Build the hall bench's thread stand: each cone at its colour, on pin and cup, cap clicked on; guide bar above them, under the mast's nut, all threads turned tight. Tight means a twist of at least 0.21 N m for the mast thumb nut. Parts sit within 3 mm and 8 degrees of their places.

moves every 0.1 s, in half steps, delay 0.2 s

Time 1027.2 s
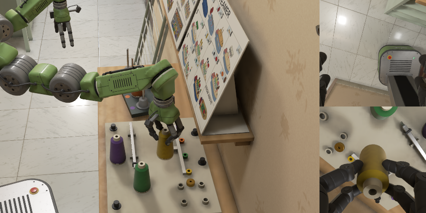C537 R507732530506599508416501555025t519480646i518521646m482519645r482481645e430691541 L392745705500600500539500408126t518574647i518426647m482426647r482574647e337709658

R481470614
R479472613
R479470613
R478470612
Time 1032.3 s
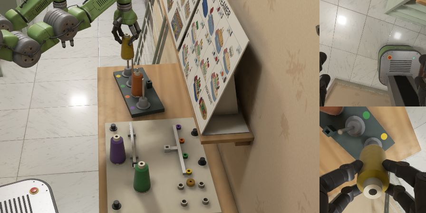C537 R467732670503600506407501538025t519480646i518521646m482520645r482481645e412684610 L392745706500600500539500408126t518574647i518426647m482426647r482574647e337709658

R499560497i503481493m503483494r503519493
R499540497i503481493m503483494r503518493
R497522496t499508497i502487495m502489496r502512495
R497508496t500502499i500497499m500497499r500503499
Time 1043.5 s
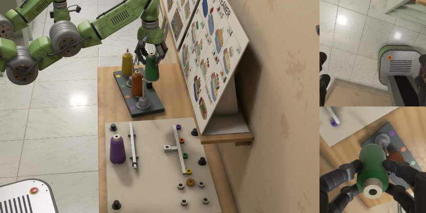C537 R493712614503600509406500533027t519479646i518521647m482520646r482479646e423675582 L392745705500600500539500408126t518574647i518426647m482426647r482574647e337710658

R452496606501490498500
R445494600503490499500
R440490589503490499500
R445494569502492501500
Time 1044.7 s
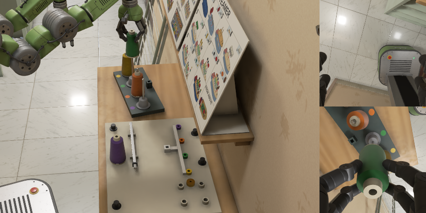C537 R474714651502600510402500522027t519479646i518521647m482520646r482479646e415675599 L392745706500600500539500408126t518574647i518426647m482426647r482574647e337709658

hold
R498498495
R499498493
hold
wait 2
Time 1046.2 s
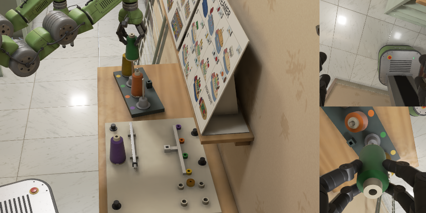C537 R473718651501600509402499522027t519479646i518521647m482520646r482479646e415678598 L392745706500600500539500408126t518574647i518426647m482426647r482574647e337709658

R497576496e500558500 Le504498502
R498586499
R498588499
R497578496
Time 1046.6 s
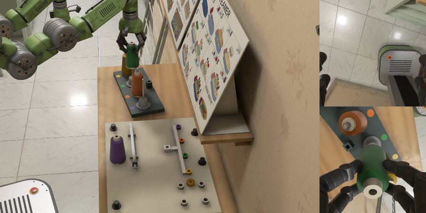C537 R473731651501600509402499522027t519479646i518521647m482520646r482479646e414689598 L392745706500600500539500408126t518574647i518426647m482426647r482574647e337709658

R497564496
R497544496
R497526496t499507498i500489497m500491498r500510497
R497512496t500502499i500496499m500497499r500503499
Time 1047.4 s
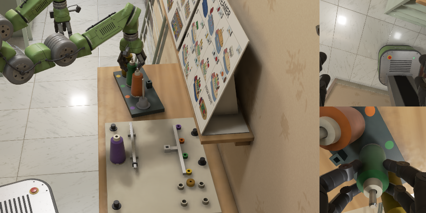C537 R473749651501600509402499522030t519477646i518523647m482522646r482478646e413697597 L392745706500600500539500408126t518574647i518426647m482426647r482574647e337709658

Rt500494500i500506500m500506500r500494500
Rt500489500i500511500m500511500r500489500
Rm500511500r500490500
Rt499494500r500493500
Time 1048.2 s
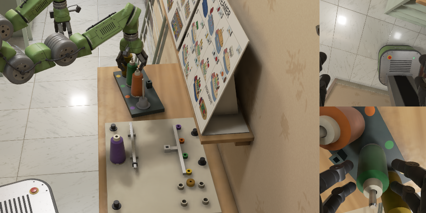C537 R473749651501600509402499522054t518465647i518535647m482535646r482466647e413698597 L392745706500600500539500408126t518574647i518426647m482426647r482574647e337709658

R498480495
R499458493
R498438490
R497426483
R500430469503502499500
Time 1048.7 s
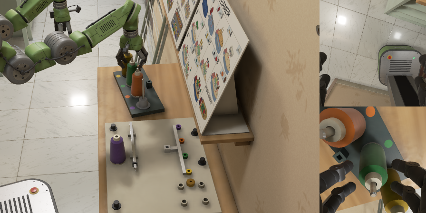C537 R473742650501600509402499522054t518465647i518535647m482535646r482465647e413694597 L392745706500600500539500408126t518574647i518426647m482426647r482574647e337709658

R503444450505506498500
R505460427507510499500
R504474406510512498500
R503490392510512498500
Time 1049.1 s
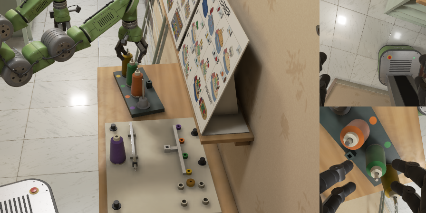C537 R474730641503599512403500525054t518465647i518535647m482535646r482465647e411691590 L392745706500600500539500408126t518574647i518426647m482426647r482574647e337709658

R499502386510512498500
R499510386510512498500e473540433 Le502498501
R501516386510512498500
R502518389510512498500
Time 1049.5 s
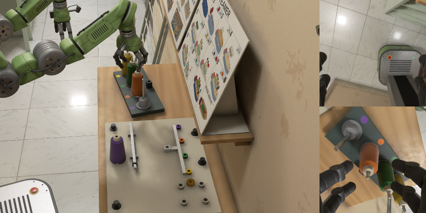C537 R475730619507598520406500534054t518465647i518535647m482535646r482465647e405698576 L392745705500600500539500408126t518574647i518426647m482426647r482574647e337709658

R500520388508512497500
R497522389506512496500
R496522391506512496500
R496520393505510498500
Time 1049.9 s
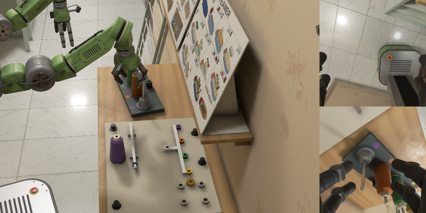C537 R475734596512596526409500542054t518465647i518535647m482535646r482465647e399705564 L392745705500600500539500408126t518574647i518426647m482426647r482574647e337709658

R494518392504510497500
R492516391504510497500
R490512390504510497500
R489508392504510497500
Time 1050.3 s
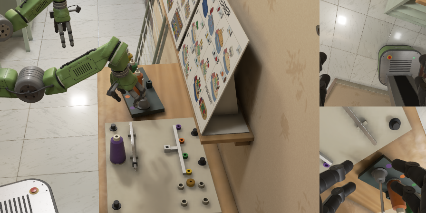C537 R474738574516595529413500549054t518465647i518535647m482535646r482465647e393709555 L392745705500600500539500408126t518574647i518426647m482426647r482574647e337709658

R487504393503510499500
R479500394500506500500
R476492401497502501500
R471492419495500502500
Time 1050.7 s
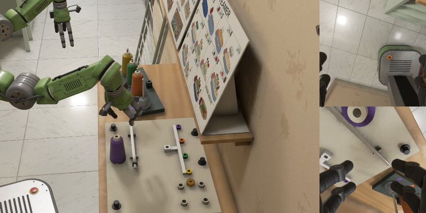C537 R472739551519594530416499554054t518465647i518535647m482535646r482465647e390709548 L392745705500600500539500408126t518574647i518426647m482426647r482574647e337709658

R470496443494500504500
R476506468494500504500
R487512487
R493510496
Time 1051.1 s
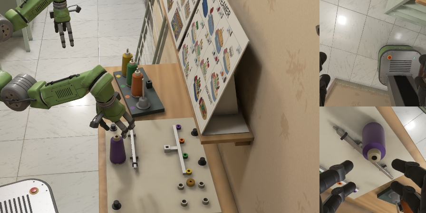C537 R466739538517595527416500554054t518465647i518535647m482535646r482465647e388708545 L392745705500600500539500408126t518574647i518426647m482426647r482574647e337709658

hold
hold
hold
hold
hold
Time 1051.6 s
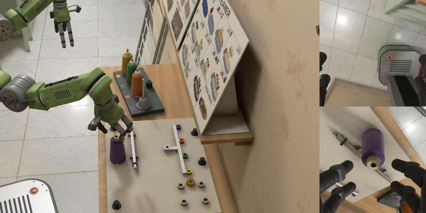C537 R466740538517595526416500554054t518465647i518535647m482535646r482465647e388709545 L392745705500600500539500408126t518574647i518426647m482426647r482574647e337709658

hold
R499500502
hold
R497498501
hold
R497502501
R496518500
R496536500498500499500
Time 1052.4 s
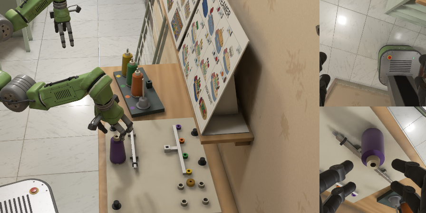C537 R466740538517595526416500554054t518465647i518535647m482535646r482465647e388709546 L392745705500600500539500408126t518574647i518426647m482426647r482574647e337709658

R496548500
R497552501e495540502 Le502498501
R498544499
R498530499
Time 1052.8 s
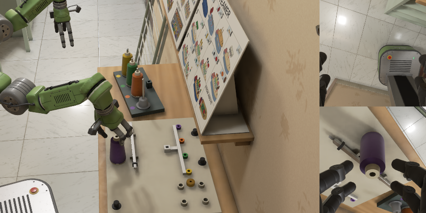C537 R465748538517595526416500554054t518465647i518535647m482535646r482465647e386715546 L392745705500600500539500408126t518574647i518426647m482426647r482574647e337709658

R498516499
hold
hold
Rt500503500i500497500m500497500r500503500
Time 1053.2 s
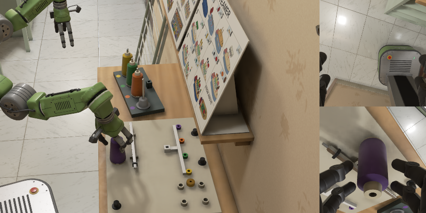C537 R466754538517595526416500554054t518465647i518535647m482535646r482465647e386718546 L392745705500600500539500408126t518574647i518426647m482426647r482574647e337709658

Rt500508500i500491500m500492500r500508500
Rt500512500i500488500m500488500r500512500
Rt500511500i500488500m500488500r500512500
Rt500509498i500486496m500487497r500513497
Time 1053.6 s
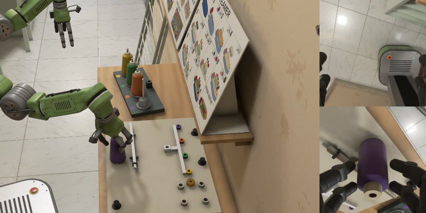C537 R466754538517595526416501554040t518472647i518528647m482529647r482472647e386718546 L392745705500600500539500408126t518574647i518426647m482426647r482574647e337709658

Rt500520492i500470487m500471488r500529488
Rt500522490i500469485m500471486r500529486
Rt500515494i500479492m500481493r500519492
Ri500478491
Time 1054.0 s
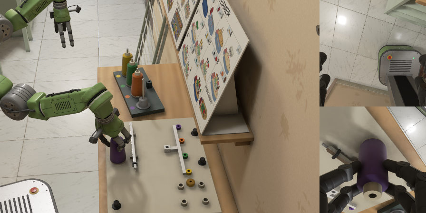C537 R466754538517595526416501554028t518478646i518522646m482520645r482480645e386718546 L392745705500600500539500408126t518574647i518426647m482426647r482574647e337709658

Rt500515495i500477491m500480493r500519493
Ri500476490m500480492
R497494501
R497480501
R501464503
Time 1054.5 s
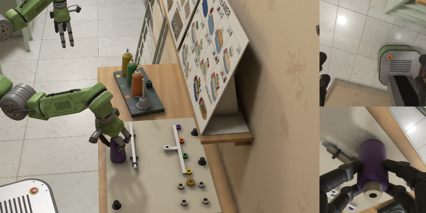C537 R466754538517595526416501554028t519478646i518522646m482520645r482480645e386718546 L392745705500600500539500408126t518574647i518426647m482426647r482574647e337709658

R511454510
R522454522500498500500t499516494m500479492r500521492
R538462546500494500500t499519492i500473488m500476490r500524490
R547470568500492500500t500521491i500470486m500473488r500527488
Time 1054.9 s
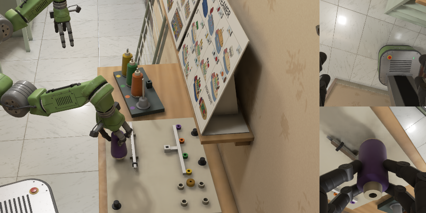C537 R468746540517595526416501554028t519478646i518522646m482520645r482480645e389713546 L392745705500600500539500408126t518574647i518426647m482426647r482574647e337709658

R549474585500494500500t500522491i500468485m500472487r500528487
R547470595500496500500
R539464600501496498500
R531456598501494498500
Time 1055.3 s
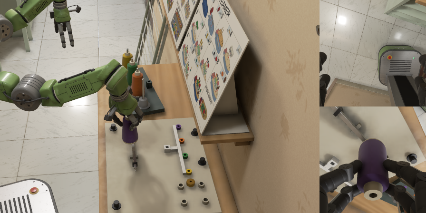C537 R478740557515595526413500550027t519479646i518522646m482520645r482481645e398708550 L392745705500600500539500408126t518574647i518426647m482426647r482574647e337709658

R524448595501494498500t499521491m500473488r500527488
R520440595501494498500
R516438593503492499500
R514436592503492499500
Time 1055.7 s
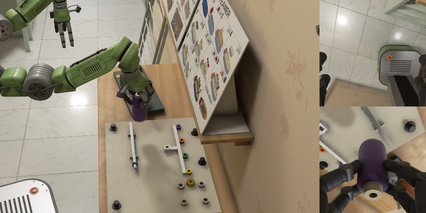C537 R484731577514595526411500546027t519479646i518522646m482520645r482481645e405702557 L392745705500600500539500408126t518574647i518426647m482426647r482574647e337709658

R511434590501494498500
R509432589501494498500
R503436589500494500500
R495444582500494500500
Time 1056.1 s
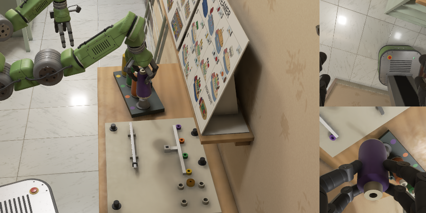C537 R487718596513595528409500541027t519479646i518522646m482520645r482481645e411691565 L392745705500600500539500408126t518574647i518426647m482426647r482574647e337709658

R489466566i501469485m501473488r501526489
R490486547503498499500
R492510525503498499500e504516513 Le502498501
R495520511
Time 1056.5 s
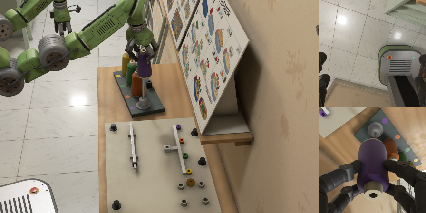C537 R486710611512595528408500539027t519479646i518522646m482520645r482481645e413685572 L392745706500600500539500408126t518574647i518426647m482426647r482574647e337709658

R496518503
hold
hold
hold
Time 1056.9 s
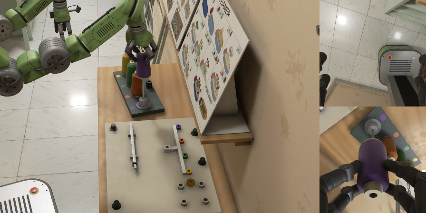C537 R486714612512595528408500538027t519479646i518522646m482520645r482481645e413689572 L392745705500600500539500408126t518574647i518426647m482426647r482574647e337709658

R498500499497500501500
R498504499
R496506500496500503500
R496508500495500502500
R497506501495500502500
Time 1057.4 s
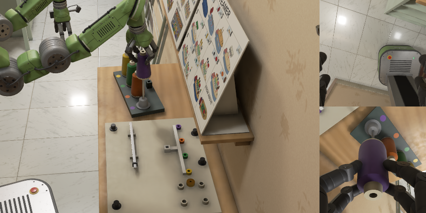C537 R486715612511596527408500538027t519479646i518522646m482520645r482481645e413688573 L392745705500600500539500408126t518574647i518426647m482426647r482574647e337709658

R497506501495500502500
R496508500
R496512498
R497522496
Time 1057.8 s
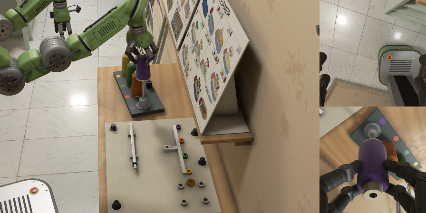C537 R486717613510597523408500538027t519479646i518522646m482520645r482481645e414688574 L392745706500600500539500408126t518574647i518426647m482426647r482574647e337709658

R499536497
R498558499
R498576499
R496586498
